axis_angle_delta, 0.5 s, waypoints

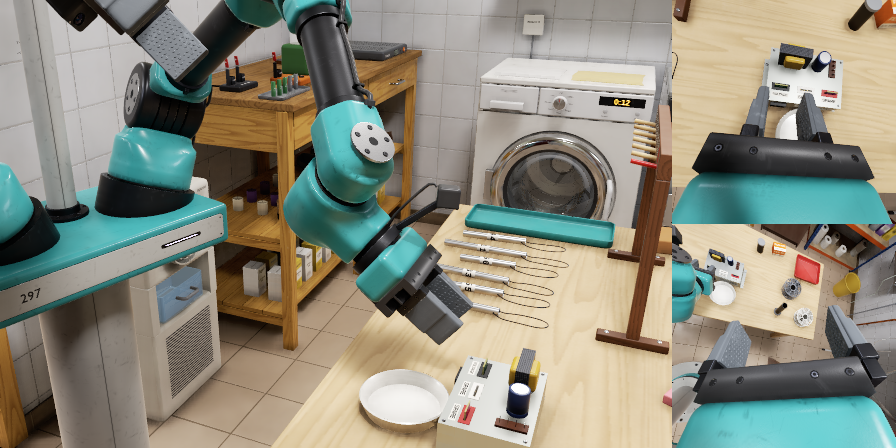R 648 -233 416, 78 15 -61, 51 -73 47, 94. L 777 21 99, 76 23 -61, 28 -96 -1, 36. Camera 1104 -561 474, -60 71 -37, 76 65 0

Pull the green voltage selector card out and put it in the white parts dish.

right position: 0.0 0.0 0.0
left position: 4.3 1.5 -3.3; rotation: -0.07 -0.01 1.00 1.0
